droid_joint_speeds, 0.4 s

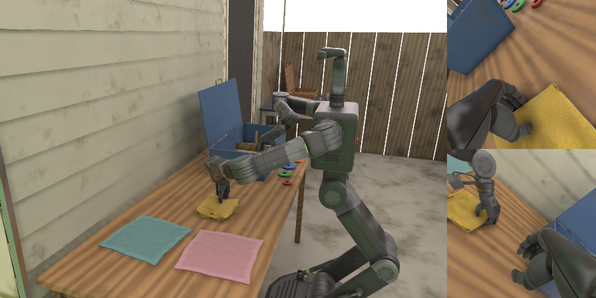R joints 95 29 -95 144 55 -100 111, 310 -67 998, 0 -1 -100, 100 2 0, 29, tips 15 25 124, 21 69 125, 4 69 125, -13 70 122, -28 72 109. L joints 69 30 -89 76 98 -56 -55, 478 90 798, 1 13 -99, 5 99 13, 36, tips 15 -21 124, 21 -72 125, 4 -73 125, -13 -72 122, -28 -74 110. Torso joints 319. Base. Camera -62 1545 1572, 33 -89 -31, -94 -35 1

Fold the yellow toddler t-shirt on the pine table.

[0.00, 0.00, 0.00, 0.00, 0.00, 0.00, 0.00, 0.69, 0.000, 0.000, 0.000, 0.000, 0.000, 0.000, 0.000, 0.000, 0.000, 0.000, 0.000, 0.000, 0.000, 0.000, 0.000, 0.00, 0.01, -0.01, 0.00, -0.01, -0.02, 0.01, 0.87, 0.004, -0.036, -0.009, 0.000, 0.019, -0.002, 0.000, 0.014, -0.003, 0.000, 0.006, 0.000, 0.000, 0.006, 0.000, 0.000, 0.000, 0.000, 0.000]
